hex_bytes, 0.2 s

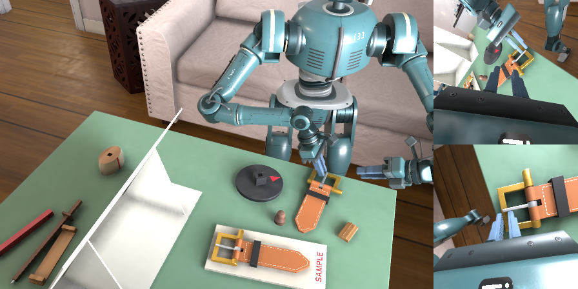R 347 961 924, 40 89 -21, -47 1 -88, 12. L 429 858 817, -77 48 41, 60 76 24, 26. Base. Camera 979, 0 67 74, 100 0 0

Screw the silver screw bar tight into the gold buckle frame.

800800800800800800FFE800800800800800800C45800800800
